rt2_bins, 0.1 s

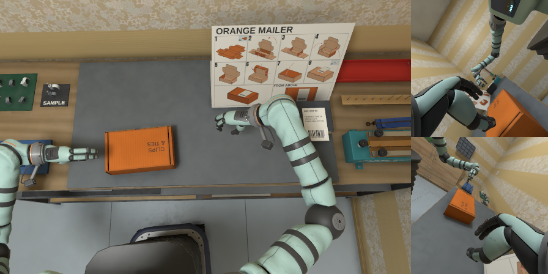R 488 -287 953, -8 19 -98, 41 90 14, 28, tips 13 20 104, 18 60 105, 4 61 105. L 440 131 953, 7 -64 -76, 4 77 -64, 48, tips 12 -9 104, 18 -69 105, 3 -70 105. Base. Camera 222 -198 1808, 28 -2 -96, -9 -100 0

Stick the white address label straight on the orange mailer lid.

0 125 115 128 117 120 147 163 128 128 128 128 128 128 128 128 128 128 128 128 128 128 128 104 128 128 128 128 128 128 128 128 128 128 128 128
